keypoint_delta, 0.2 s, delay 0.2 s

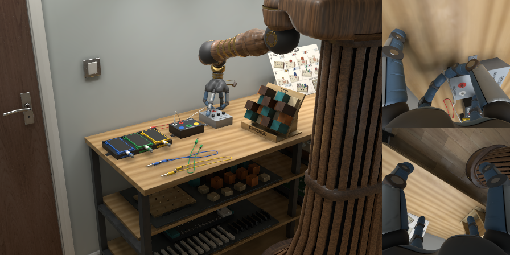R 885 655 2240, 0 100 0, -93 0 -38, 195, tips 0 -110 179, 109 0 179, 0 109 179, -109 0 179. L 126 910 2361, -6 99 -14, 93 0 -36, 3, tips 0 9 162, 124 0 173, 2 -13 163, -133 0 168. Base. Camera 938, 0 39 92, 100 1 0

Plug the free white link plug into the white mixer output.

R500500500t500500500i500500500m500500500r500500500 L502499500499501503507501500t500480480i492500503m498535463r504500503 B500500500
